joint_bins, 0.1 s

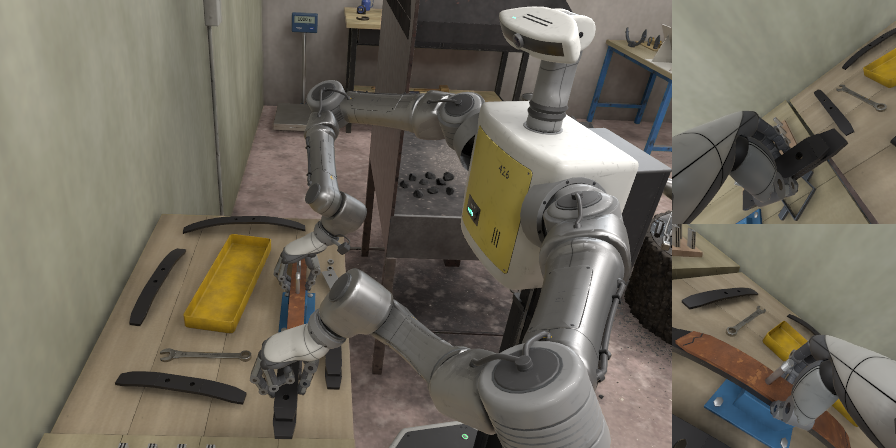R joints 61 64 -87 131 -153 78 -76, 465 -227 98, 0 0 -100, 98 -18 0, 31, tips 15 27 134, 24 74 135, 7 75 135, -11 75 132. L joints 71 71 -96 137 27 -63 93, 545 193 213, 0 0 -100, -98 18 0, 31, tips 14 -25 134, 26 -72 135, 7 -72 135, -11 -46 60. Torso joints 814. Base. Camera 623 850 939, -19 -83 -52, -98 19 5

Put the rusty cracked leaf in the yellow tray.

129 129 129 130 130 129 128 40 128 128 128 128 128 128 128 128 128 128 128 128 128 128 128 128 128 128 128 39 128 128 128 128 128 128 128 128 128 128 128 128 128 128 128 128
